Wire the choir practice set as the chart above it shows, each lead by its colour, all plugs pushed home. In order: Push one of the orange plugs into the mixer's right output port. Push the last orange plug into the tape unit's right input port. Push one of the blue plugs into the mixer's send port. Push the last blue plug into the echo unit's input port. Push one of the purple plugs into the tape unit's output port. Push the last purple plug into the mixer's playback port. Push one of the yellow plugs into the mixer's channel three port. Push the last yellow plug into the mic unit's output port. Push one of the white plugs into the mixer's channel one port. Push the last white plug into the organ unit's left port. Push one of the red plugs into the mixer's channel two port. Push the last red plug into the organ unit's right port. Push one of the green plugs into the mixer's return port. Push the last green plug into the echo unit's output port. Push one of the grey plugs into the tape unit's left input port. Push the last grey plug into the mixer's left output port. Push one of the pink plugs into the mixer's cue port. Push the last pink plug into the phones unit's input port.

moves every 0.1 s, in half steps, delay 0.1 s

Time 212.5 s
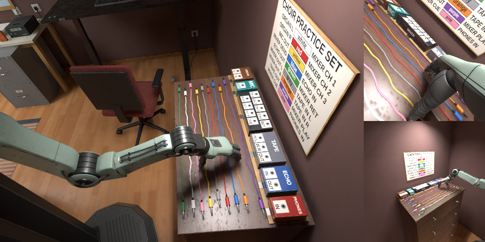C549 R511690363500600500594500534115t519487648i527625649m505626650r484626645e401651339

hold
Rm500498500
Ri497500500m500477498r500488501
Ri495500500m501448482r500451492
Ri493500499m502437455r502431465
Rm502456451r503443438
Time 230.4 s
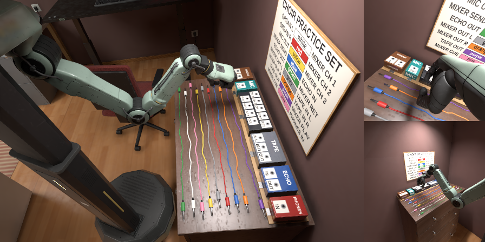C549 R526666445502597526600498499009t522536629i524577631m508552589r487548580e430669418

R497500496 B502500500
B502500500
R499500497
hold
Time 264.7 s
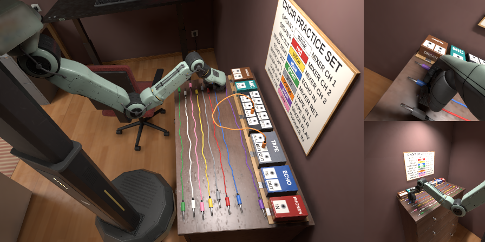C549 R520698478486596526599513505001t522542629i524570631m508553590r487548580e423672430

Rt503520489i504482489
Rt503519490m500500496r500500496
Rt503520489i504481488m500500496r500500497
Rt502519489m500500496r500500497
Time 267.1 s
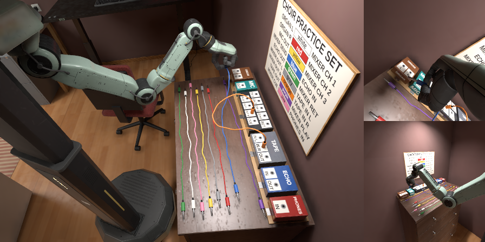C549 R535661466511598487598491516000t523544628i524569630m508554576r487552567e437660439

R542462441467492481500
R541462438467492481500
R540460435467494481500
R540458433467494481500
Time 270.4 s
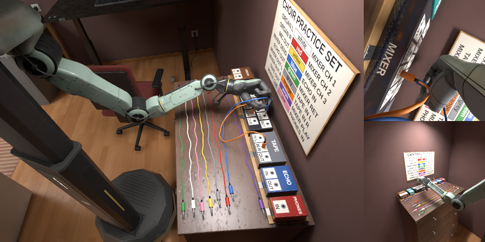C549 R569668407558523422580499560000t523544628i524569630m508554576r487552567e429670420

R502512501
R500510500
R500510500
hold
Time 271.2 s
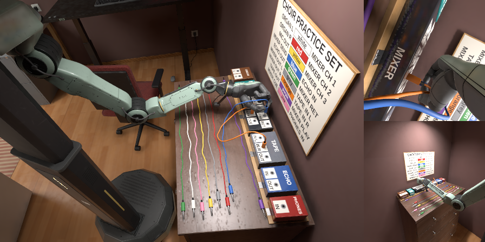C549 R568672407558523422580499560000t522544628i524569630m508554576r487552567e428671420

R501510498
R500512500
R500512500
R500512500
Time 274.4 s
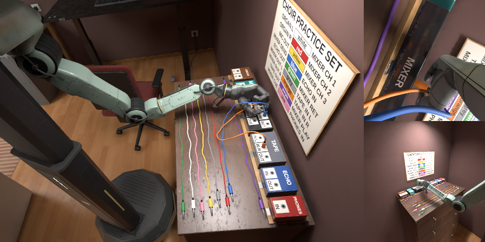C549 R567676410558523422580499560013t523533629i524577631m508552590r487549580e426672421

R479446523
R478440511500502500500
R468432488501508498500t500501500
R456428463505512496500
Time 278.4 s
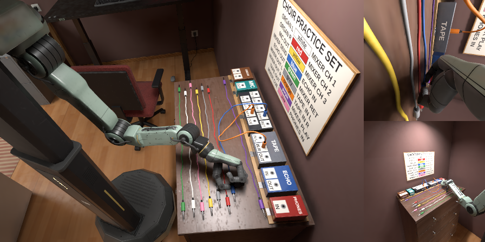C549 R523696333512556418599498513005t522539629i524573630m508552589r487548580e407681400

hold
hold
hold
Rt500504500i500497501
Rt500505500i500496501
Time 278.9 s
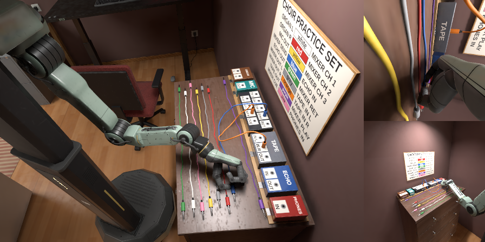C549 R523696333512556418599498513005t522539629i524573630m508552589r487548580e407681400

Ri500495500
Rt500500499i500499499
Rt502508496i502491495m500500498r500500498
Rt503516491i503484491m500500496r500500496
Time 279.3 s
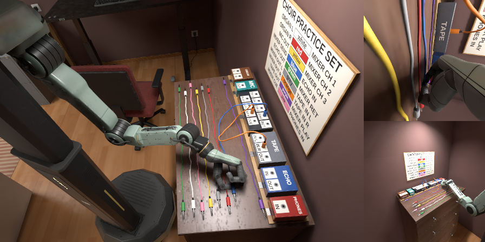C549 R523696333512556418599498513001t521542629i524571631m508552589r487548580e407681400

Rt503521488i504480488
Rm500500496r500500496
Rt504521488m500500496r500500497
Rt504521488m500500496r500500497
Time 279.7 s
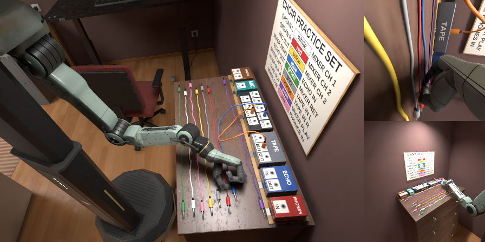C549 R523696333512556418599498513000t521542629i525569631m508552585r487548575e407681400

Rm500500496r500501497
hold
Ri504480488m500500496r500501497
R500496500
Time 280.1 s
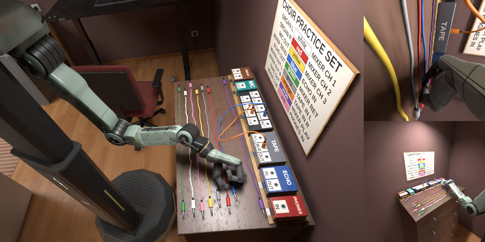C549 R523696333512556418599498513000t521542629i525569631m508552580r487549571e407681400

R500486500m500501497r500501497
R502468501
R503450499503500499500
R511432497513502498500t504522487m500501500r500501499
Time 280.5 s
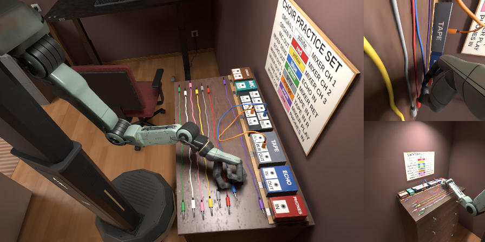C549 R523693333512556418599498513000t521542629i524569631m508553576r487550568e408681399

R521422495523506494500
R529426492531508492500
R531442492536508492500
R531454493535506493500
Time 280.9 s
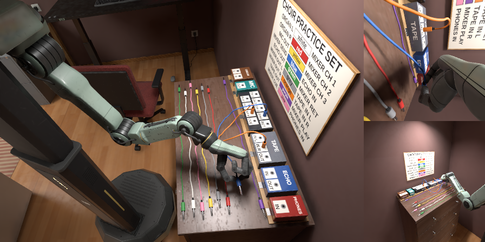C549 R527678333512568427599492509000t521542629i524569631m508554576r487551567e418676395

R531460496535506493500
R532460494537508494500
R532460494536506496500
R533460497536506496500
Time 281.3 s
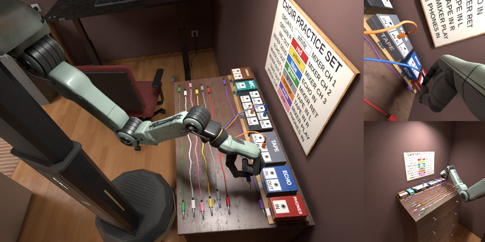C549 R534669333512585448599486500000t521542629i524569631m508554576r487551567e429666387

R533460497538506497500
R532460499538504497500
R532464499536504496500
R533468501536504496500
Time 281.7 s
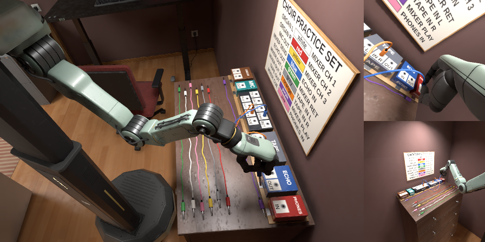C549 R542661333512596473599486492000t521542629i524569631m508554576r487551567e439655378

R531472501538506497500
R530478502538506497500
R528486503536506496500
R524494506536506496500
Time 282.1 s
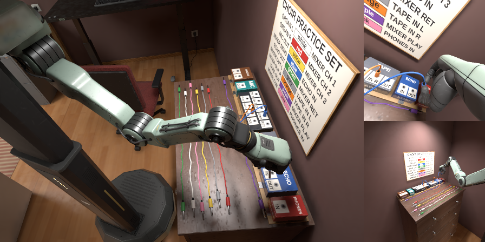C549 R549655335512599500598488484000t521542629i524569631m508554576r487551567e445643371

R521502507536506496500
R519510507535508498500
R516518508535508498500
R514528512535508498500
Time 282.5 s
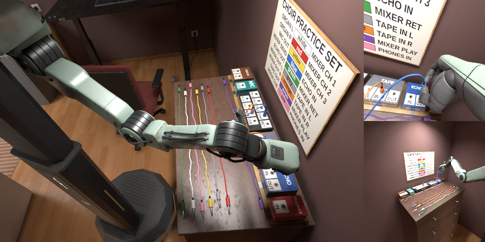C549 R554656337514595527597492476000t521542629i524569631m508554576r487551567e447636366

R510542512537508499500
R509554509530508498500
R506560505519506499500
R503548504510502498500
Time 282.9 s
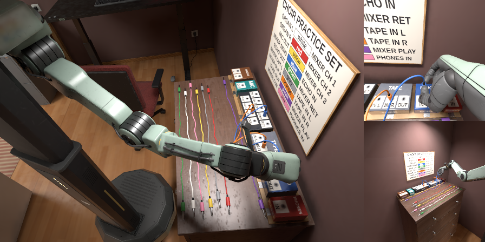C549 R557664341517585550595499470000t521542629i524569631m508554576r487551567e447635363

R499522502
hold
hold
R500500500
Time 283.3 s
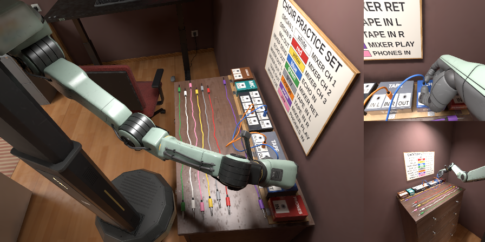C549 R558670341518583554595500469000t521542629i524569631m508554576r487551567e446636363

hold
hold
hold
R500504500502500501500
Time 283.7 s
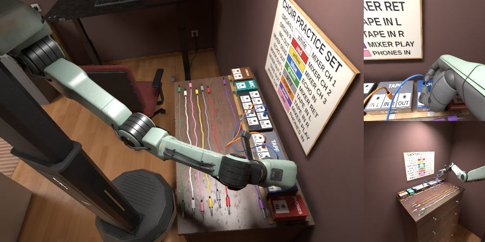C549 R558670341518583553595500469000t521542629i524569631m508554576r487551567e446636363

R500508500
R500512500502502501500
R500514500
R499512502
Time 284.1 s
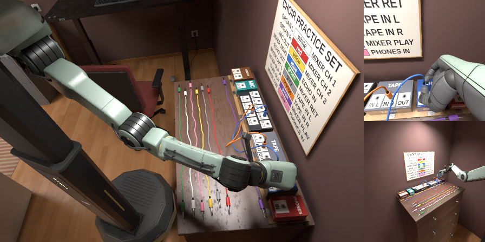C549 R558672341518582554595501468000t521542629i524569631m508554576r487551567e446636363

R499510502
R500510500
R500506500
R500502500
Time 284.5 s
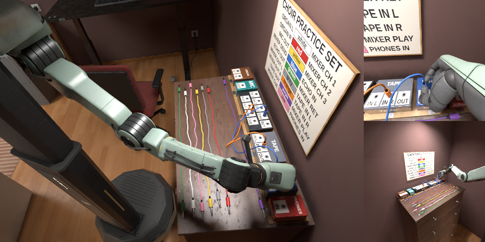C549 R558675341518582554595501468000t521542629i524569631m508554576r487551567e446636363

hold
hold
hold
R500504500
R499508502
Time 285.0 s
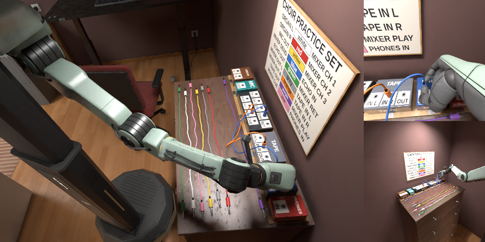C549 R558675341518582554595501468000t521542629i524569631m508554576r487551567e446636363

R499508502
R499510502
R499512502
R499514502
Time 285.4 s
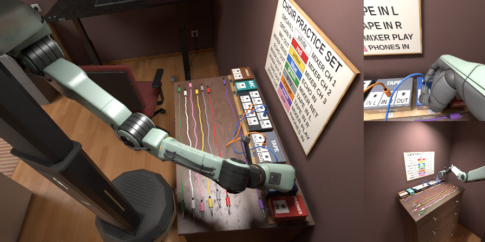C549 R558676342518582554595500468000t521542629i524569631m508554576r487551567e446636363

R499516502
R501512503
R499514502
R499516502
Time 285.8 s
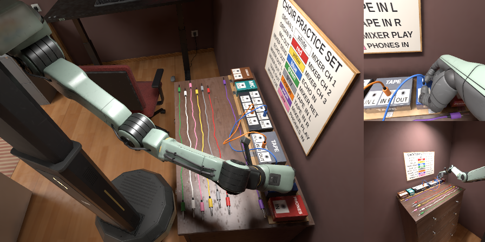C549 R558678342518582554595500468000t521542629i524569631m508554576r487551567e446636363

R501520503
R501524503
R500526504
R500528504
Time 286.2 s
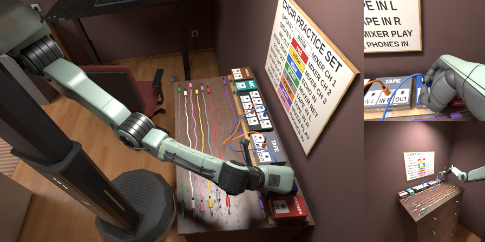C549 R558678341519582554595500468000t522542629i524569631m508554576r487551567e446636363

R502532505
R502530505
R501524507
R501524507
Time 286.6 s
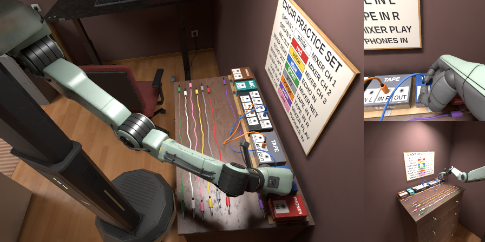C549 R558681341518582554595500468000t522542628i524569631m508554576r487551567e446636363

hold
hold
R501516507501498503500t501511495i502489494
R501510507t500501500i500499500
